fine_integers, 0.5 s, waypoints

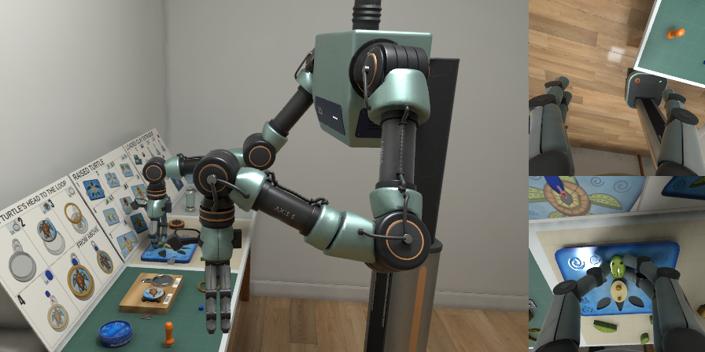R 563 -306 27, 0 -1 -100, -22 -98 1, 16, tips 0 -17 145, 12 16 147, -12 17 147. L 409 345 187, 0 0 -100, 0 -100 0, 126, tips 0 75 145, 12 -74 147, -12 -74 147. Base. Camera 445 1086 615, -15 -96 -26, -99 14 4
56270,-30587,2688,31178,-3411,-13,1630,0,-1686,14526,1152,1650,14683,-1152,1658,14662,40854,34451,18703,31402,-4,-33,12610,0,7515,14544,1151,-7408,14653,-1152,-7408,14653,0,0,0

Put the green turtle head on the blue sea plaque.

56274,-30562,2587,31188,-3413,-34,2643,0,-2248,14542,1152,2257,14678,-1151,2189,14678,40871,34413,18716,31419,-3,-34,12610,0,7516,14543,1152,-7410,14652,-1152,-7410,14652,0,-19,2
